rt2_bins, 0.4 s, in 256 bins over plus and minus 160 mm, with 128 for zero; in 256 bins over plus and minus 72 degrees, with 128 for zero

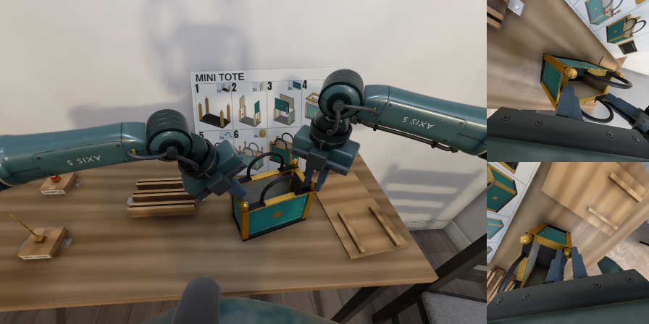R 422 -216 142, 0 0 -100, -68 -73 0, 15. L 427 -53 137, 11 -51 -85, 18 -83 53, 0. Base. Head -9 43. Camera 110 -13 524, 72 -11 -69, -15 -99 0

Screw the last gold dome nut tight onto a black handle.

0 128 128 128 128 128 43 254 128 128 128 128 128 128 254 128 128 128 128 128
